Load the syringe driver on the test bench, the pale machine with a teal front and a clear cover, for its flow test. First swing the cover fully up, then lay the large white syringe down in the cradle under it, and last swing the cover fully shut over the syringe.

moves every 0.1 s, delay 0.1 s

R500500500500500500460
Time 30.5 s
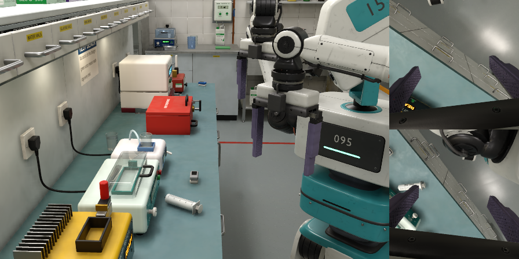C519 R547577534500600500568500427128e556537604 L548592460500600500568500427128e614539427

R496503501499503499460e494503502
R491507502498509498460e486509505
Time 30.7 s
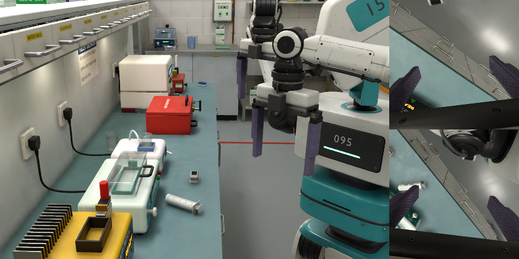C519 R547577534500600500568500426124e556537604 L548592460500600500568500427128e614539427

R483512503497515498460e484514509
R476515504495521497460
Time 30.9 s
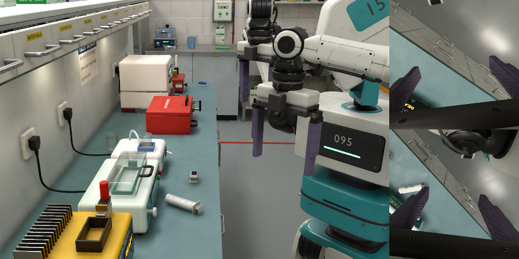C519 R543580535502600497558497419088e551540606 L548592460500600500568500427128e614539427

R473517504494525497460
R472519505494526498460
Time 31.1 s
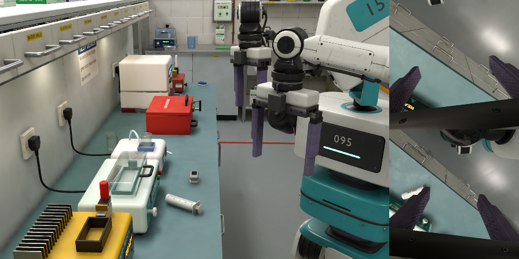C519 R538583536504600493546492412088e550542608 L548592460500600500568500427128e614539427

R472520505494526498460e498520516
R472519505493526499500e502519515
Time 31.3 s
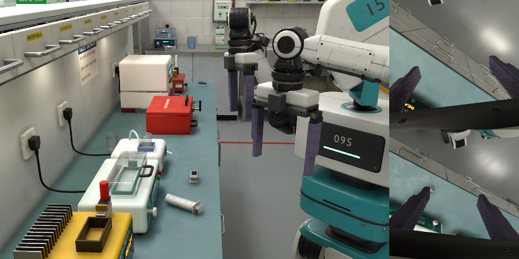C519 R532587537504599488528487405080e548547611 L548592460500600500568500427128e614539427

R471519505493526500461e504519515
R471519505493526501500e506517512
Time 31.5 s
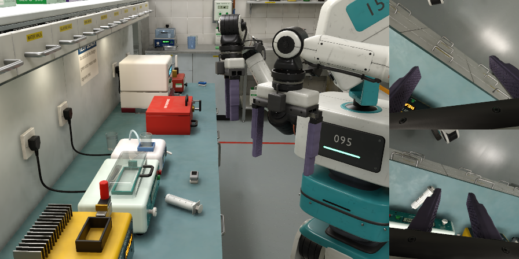C519 R526591538502598482508482402048e548551615 L548592460500600500568500427128e614539427

R471519504494526501500
R472519504494526502500
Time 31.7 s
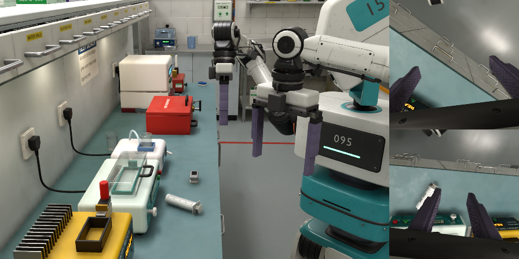C519 R519596539498597477489477403048e549555618 L548592460500600500568500427128e614539427

R472519505494527503500
R471519506494527504500e520503507
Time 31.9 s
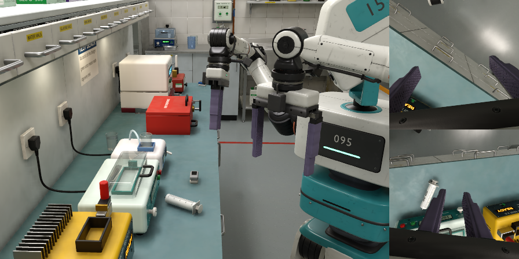C519 R513600539492596473470472409030e551558620 L548592460500600500568500427128e614539427

R471519505494526504500
R472519505494526505500e511505504
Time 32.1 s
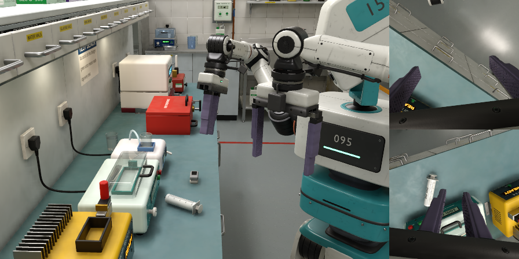C519 R505605541482594471450466421030e557559622 L548592460500600500568500427128e614539427

R472519505495526505500e506505503
R471519505495526505500e504499500
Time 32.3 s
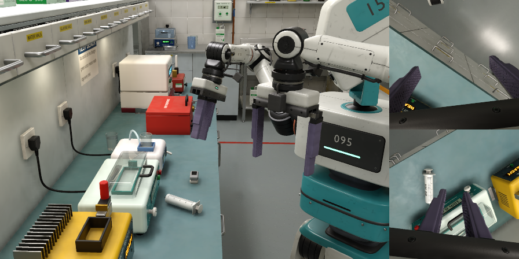C519 R501608541475592471439462430030e558560623 L548592460500600500568500427128e614539427

R471519505496527506500e498498499
R471518504497527507500e495492496
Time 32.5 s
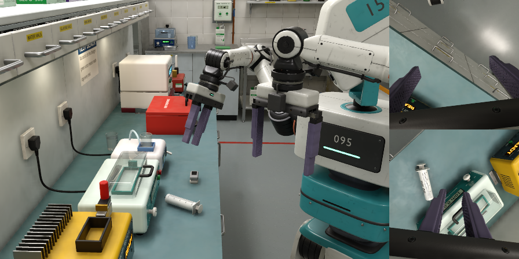C519 R494613543467590474428457445030e558560623 L548592460500600500568500427128e614539427

R471519505497527507500e493484490
R471519505497527507500
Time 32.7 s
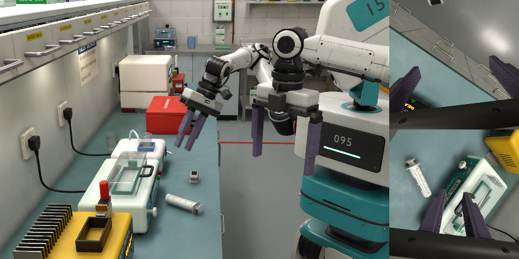C519 R486618544455587481420451466030e556557620 L548592460500600500568500427128e614539427

R473519505498526507500
R474518504499524507500
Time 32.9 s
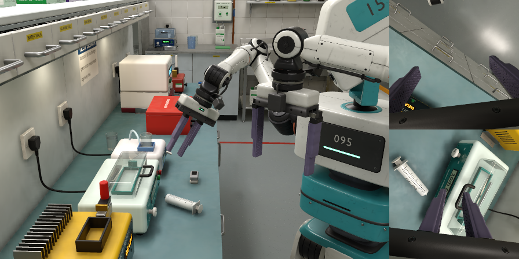C519 R482621544450585487417448479030e555554619 L548592460500600500568500427128e614539427

R478515503499520506500
R483511503499515504500
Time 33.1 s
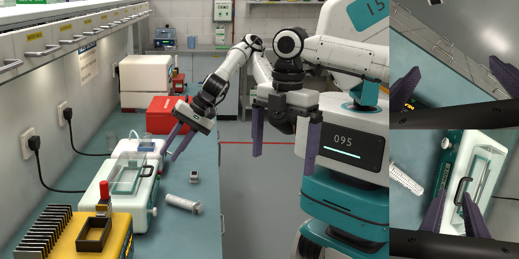C519 R476625545444583496417444493030e549550614 L548592460500600500568500427128e614539427

R490506502500509503500
hold
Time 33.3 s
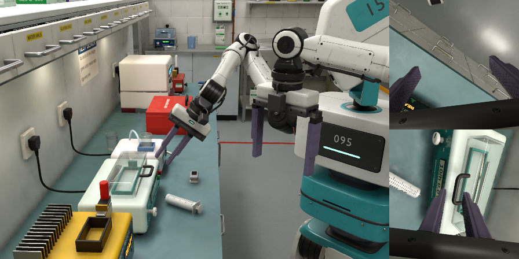C519 R473627546442581501419442501030e543548610 L548592460500600500568500427128e614539427

R500500500500501501500
R500499500
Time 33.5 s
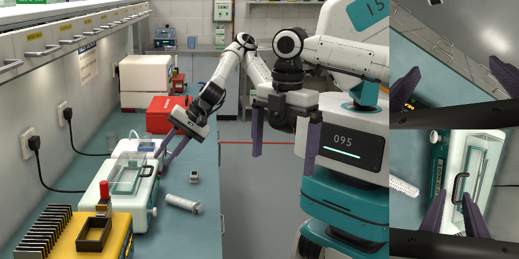C519 R473627546441581502419441502030e542548609 L548592460500600500568500427128e614539427

hold
R497504501500500499500
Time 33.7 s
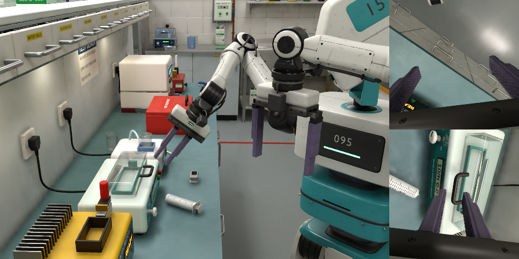C519 R473627546441581502419441503030e542548609 L548592460500600500568500427128e614539427

R491511501
R487517501
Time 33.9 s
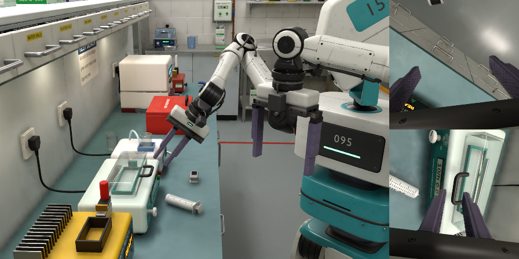C519 R472628546441581502419441503030e541548609 L549592460500600500568500427128e614539427

R486519502
R487518502
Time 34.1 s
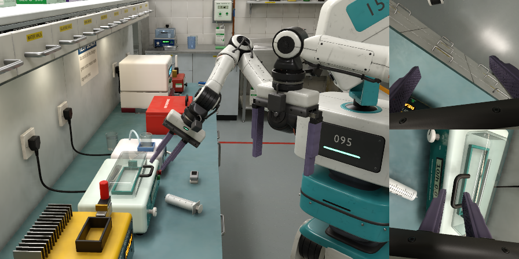C519 R469632546442581502419442503030e538550609 L548592460500600500568500427128e614539427

R487516501500500500470
R491512500
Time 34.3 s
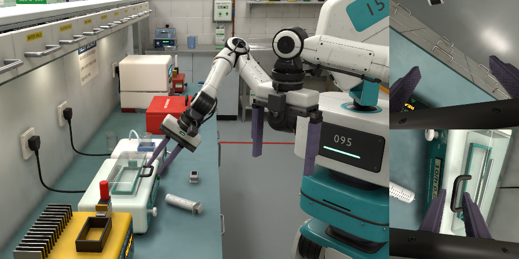C519 R466636547442581502419442503030e535552608 L548592460500600500568500427128e614539427

R495507500
hold
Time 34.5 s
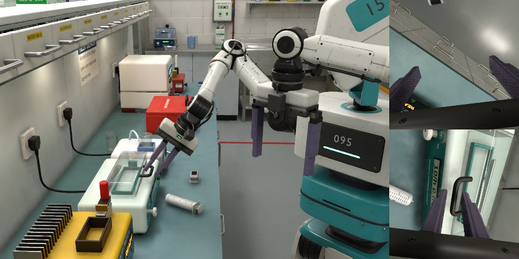C519 R464639547442581502419442503010e532554608 L548592460500600500568500427128e614539427

hold
hold
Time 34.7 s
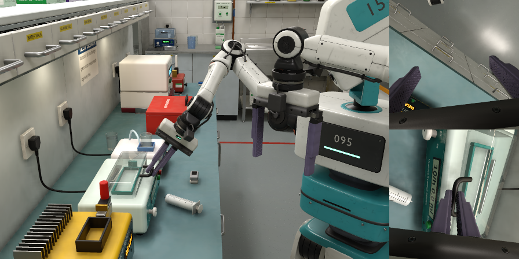C519 R464639547442581502419441502009e532554608 L548592460500600500568500427128e614539427

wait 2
R499496500
R497491500e504494498
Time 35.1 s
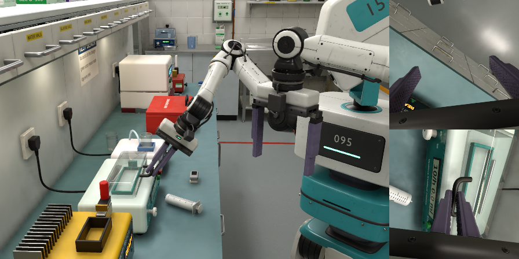C519 R464639547442581502419442502009e532554608 L548592460500600500568500427128e614539427

R494482500
R490474501
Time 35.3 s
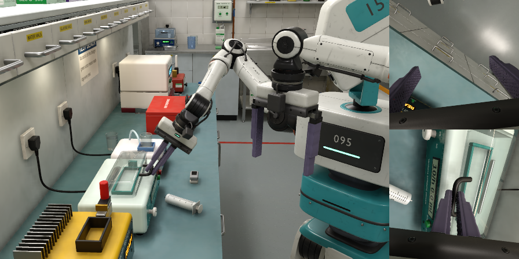C519 R463637547443582502418443502010e533553607 L548592460500600500568500427128e614539427

R484470501
R478469501500502501500
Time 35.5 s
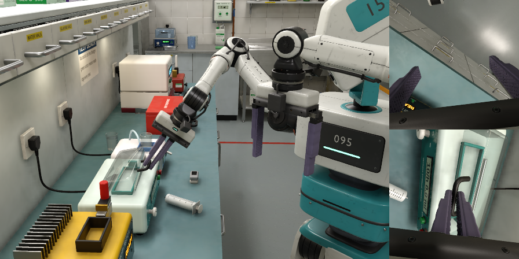C519 R461631547443582501418443502010e534551607 L548592460500600500568500427128e614539427

R472470502
R468473502
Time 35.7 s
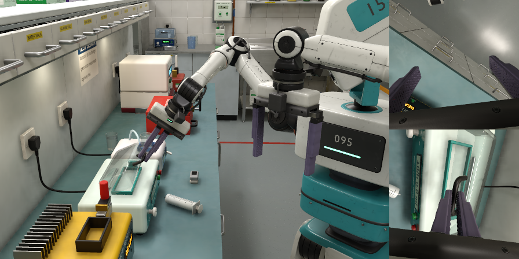C519 R457624547444583502417444502010e534551607 L549592460500600500568500427128e614539427

R465477502500501501500
R463481502
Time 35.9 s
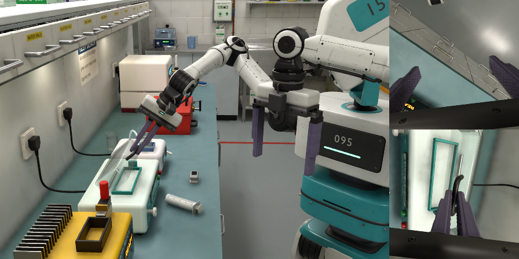C519 R451619547444583502417444503010e533551606 L549592460500600500568500427128e614539427

R462486502
R463491502
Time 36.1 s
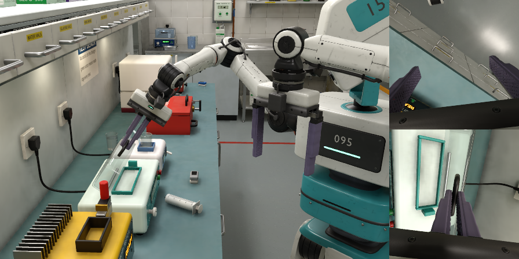C519 R443615547445583502417445503010e529551603 L549592460500600500568500427128e614539427

R466495502500500501500
R471498502
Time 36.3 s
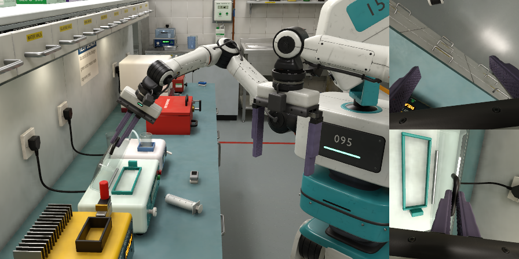C519 R435614548445584502417445504010e526551600 L549592460500600500568500427128e614539427

R476500502
R482501501
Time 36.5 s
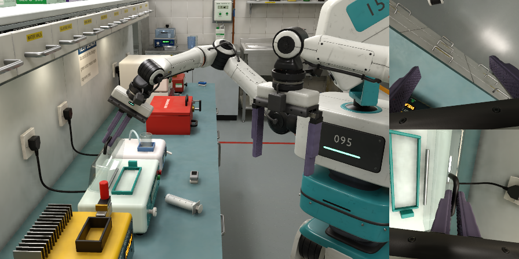C519 R430614548446584502416446504010e522552598 L548592460500600500568500427128e614539427

R486501501
R489501501
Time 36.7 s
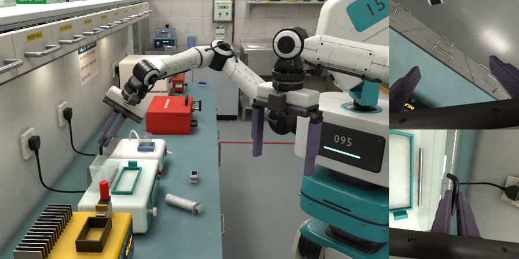C519 R426614548445584502416445504010e520553596 L548592460500600500568500427128e614539427

R492501501
R494501501500499501520
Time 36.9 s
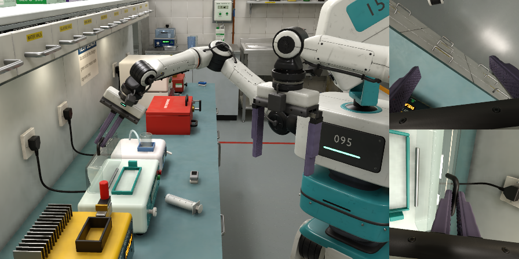C519 R424614548445584502416445504010e519553594 L548592460500600500568500427128e614539427

hold
R497500501
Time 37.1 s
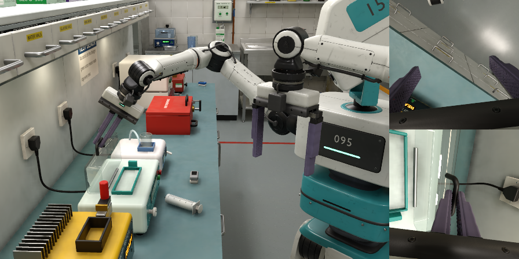C519 R424614548445584502416445504009e519553594 L549592460500600500568500427128e614539427

hold
hold
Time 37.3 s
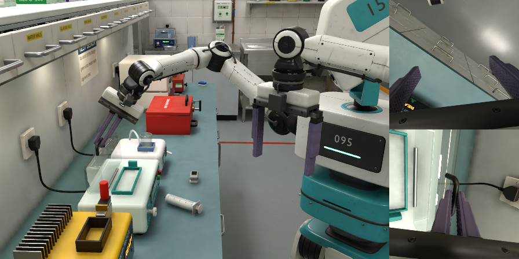C519 R424614548445584502416445504013e519553594 L549592460500600500568500427128e614539427

hold
R501500499
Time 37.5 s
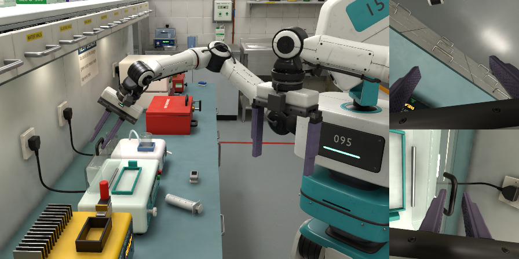C519 R423615548445583502417445503030e518553594 L548592460500600500568500427128e614539427

hold
hold
